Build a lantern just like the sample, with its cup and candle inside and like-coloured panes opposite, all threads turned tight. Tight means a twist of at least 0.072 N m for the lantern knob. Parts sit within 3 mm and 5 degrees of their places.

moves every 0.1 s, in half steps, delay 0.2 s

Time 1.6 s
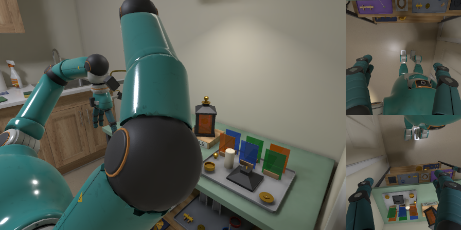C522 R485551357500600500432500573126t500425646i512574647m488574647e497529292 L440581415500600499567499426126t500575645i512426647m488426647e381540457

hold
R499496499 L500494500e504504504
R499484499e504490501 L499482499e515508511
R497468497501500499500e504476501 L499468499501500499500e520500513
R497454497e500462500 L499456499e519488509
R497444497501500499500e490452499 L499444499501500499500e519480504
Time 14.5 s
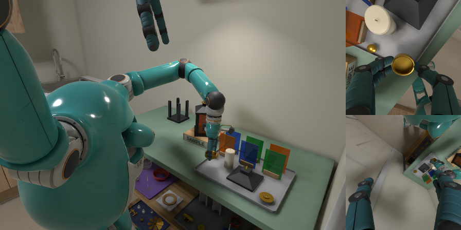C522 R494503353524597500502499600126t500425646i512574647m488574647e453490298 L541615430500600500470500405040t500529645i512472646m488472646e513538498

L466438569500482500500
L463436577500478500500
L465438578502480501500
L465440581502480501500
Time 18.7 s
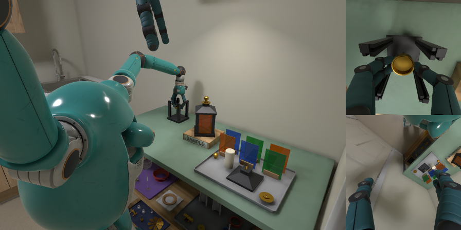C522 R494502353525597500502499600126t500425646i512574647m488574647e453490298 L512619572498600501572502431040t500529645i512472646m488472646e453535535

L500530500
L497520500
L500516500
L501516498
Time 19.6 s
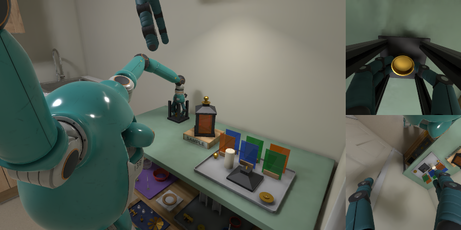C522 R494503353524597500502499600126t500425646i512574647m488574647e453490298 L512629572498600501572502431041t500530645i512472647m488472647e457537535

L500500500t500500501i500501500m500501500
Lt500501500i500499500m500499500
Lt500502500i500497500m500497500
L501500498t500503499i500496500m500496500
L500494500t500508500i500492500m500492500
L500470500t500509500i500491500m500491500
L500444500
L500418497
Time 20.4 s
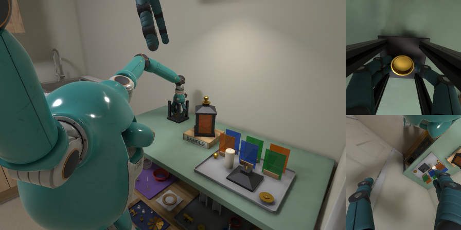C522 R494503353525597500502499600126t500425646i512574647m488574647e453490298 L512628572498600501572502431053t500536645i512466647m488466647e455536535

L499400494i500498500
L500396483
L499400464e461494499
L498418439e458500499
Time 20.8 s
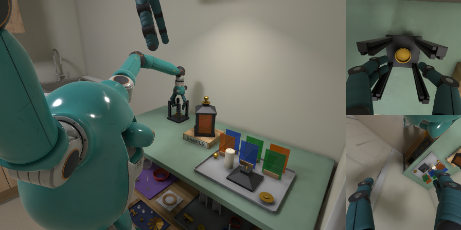C522 R493502353525597500502499600126t500425646i512574647m488574647e453490298 L512609571499600501572502431063t500541645i512460647m488460647e448532535

L498436419500498500500
L496452408
L499462400
L503468395
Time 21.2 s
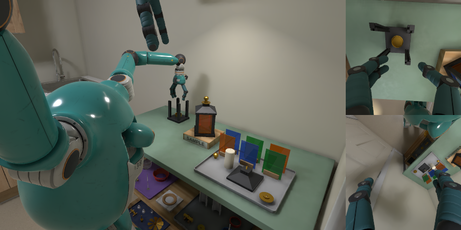C522 R494502353525597500502499600126t500425646i512574647m488574647e453490298 L511592556499600501573502431063t500541645i512460647m488460647e439532534

L506472395
L510476393
L512478392
L517482393
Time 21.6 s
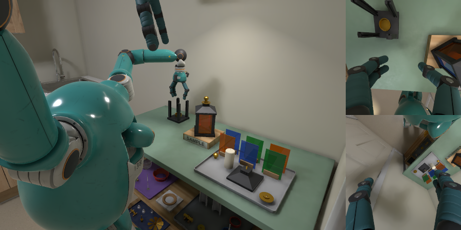C522 R494502353525597500502499600126t500425646i512574647m488574647e453490298 L512585534499600502573502432063t500541645i512460647m488460647e438531534

L521486394498500499500
L526490395
L529494397
L534500396
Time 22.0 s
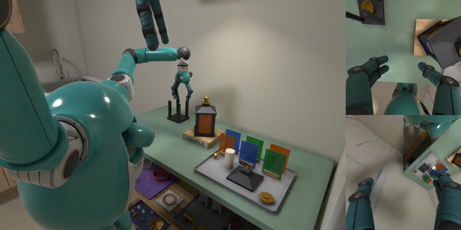C522 R494502353525597500502499600126t500425646i512574647m488574647e453490298 L516581510499600501573502431063t500541645i512460647m488460647e448530534

L538504399
L541510401e588488475
L545514402498498499500e589484467
L552518406e590488462
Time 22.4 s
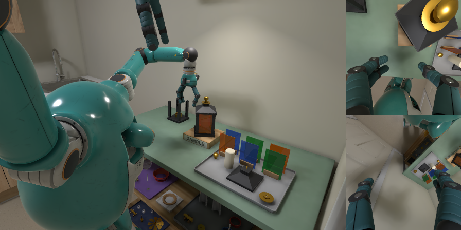C522 R494502353525597500502499600126t500425646i512574647m488574647e453490298 L523581487499600501573502431063t500541645i512460647m488460647e466528531

L554526410e595500456
L557528413498500499500e590500449
L560532415
L564536420
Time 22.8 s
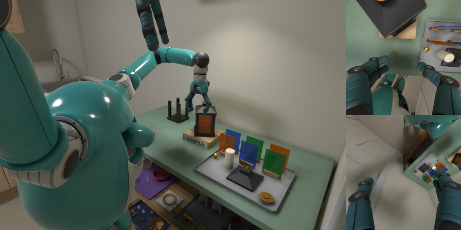C522 R494502353525597500502499600126t500425646i512574647m488574647e453490298 L534586467499600501573501432064t500541645i512460647m488460647e487527520

L566542424498500499500
L567544425
L567544430
L562542439
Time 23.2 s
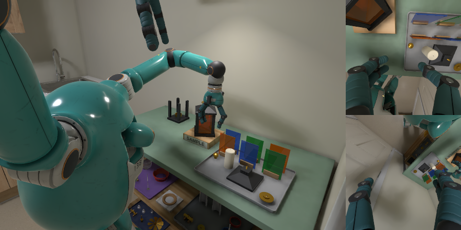C522 R494503353525597500502499600126t500425646i512574647m488574647e453490298 L548594449499600500574501432064t500541645i512460647m488460647e505531506

L555536449
L540528462
L526518475
L514508488
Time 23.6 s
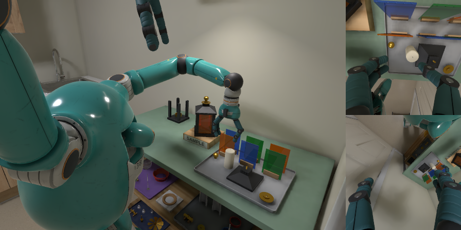C522 R494502353525597500502499600126t500425646i512574647m488574647e453490298 L561603436499600500574501432064t500541645i512460647m488460647e515536493

hold
hold
hold
hold
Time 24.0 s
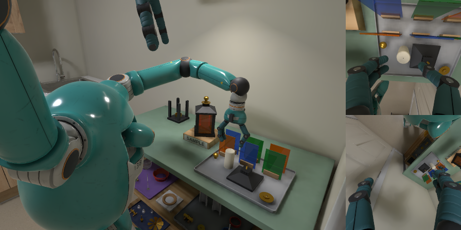C522 R493502353525597500502499600126t500425646i512574647m488574647e453490298 L564605434499600500574500432064t500541645i512460647m488460647e516537491

L500522497t500495500i500505500m500505500e503502500
L500546497500500497500e506516499
L500562500t500495500i500505500m500505500e506526499
L500560500t500495500i500505500m500505500
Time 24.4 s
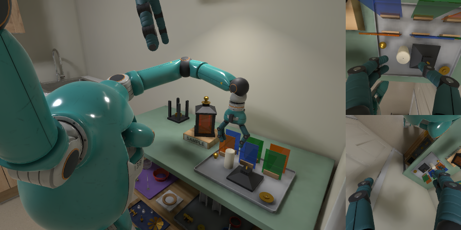C522 R494503353524597500502499600126t500425646i512574647m488574647e454491298 L564608434500600500574500432059t500539645i512462647m488462647e517539491

L497556500t500495500i500505500m500505500
L500538500t500495500i500505500m500505500
L503518500500500500500t500495500i500505500m500505500
L500506500t500495500i500505500m500505500
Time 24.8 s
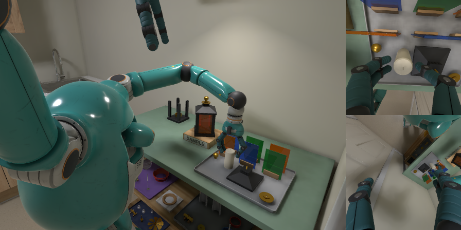C522 R494503353524597500502499600126t500425646i512574647m488574647e453490298 L564620434500600500574500432048t500533645i512468647m488468647e518544491

Lt500495500i500506500m500505500
Lt500495500i500505500m500505500
Lt500495500i500505500m500505500
Lt500501500i500501500m500505500
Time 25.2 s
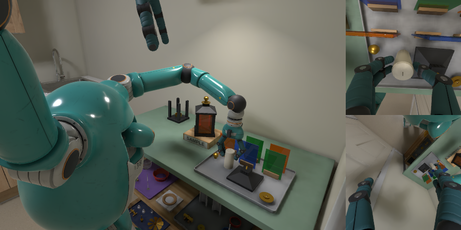C522 R493502353525597500502499600126t500425646i512574647m488574647e453490298 L564622434500600500574500432036t500527645i512474647m488474647e518544490

Lt500496499i500503499m500503499
Lt500489497i500508498m500507498
Lt500483494i500512496m500511496
Lt500483494i500513496m500512496
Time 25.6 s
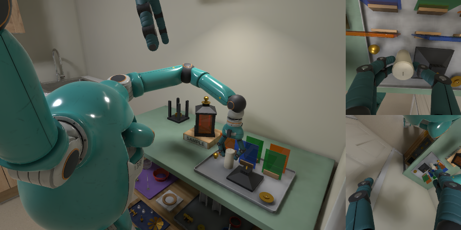C522 R494502353525597500502499600126t500425646i512574647m488574647e453490298 L564621434500600500574500432034t500527646i512476647m488476647e518544490

Lt500483494i500514496m500513496
L500498500
L500484500
L500466500
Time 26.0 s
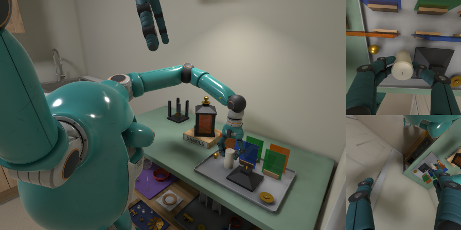C522 R494502353525597500502499600126t500425646i512574647m488574647e453490298 L564622434500600500574500432031t500524645i512476647m488476646e518544490

L500450500
L500444500
L500448500
L500462500
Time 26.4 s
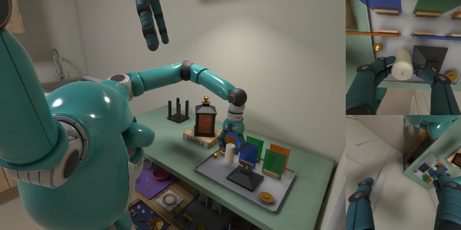C522 R493502353525597500502499600126t500425646i512574647m488574647e453490298 L564612434501600500574499432031t500524645i512476647m488476646e517540491

L500478500
L500492500
hold
hold
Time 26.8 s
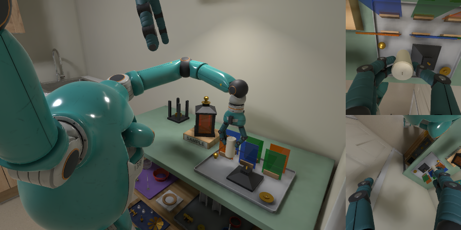C522 R494503353525597500502499600126t500425646i512574647m488574647e453490298 L564607434500600500574500432031t500524645i512476647m488476646e516537491

L486478512
L471456529
L454440546
L441434556
L436430563
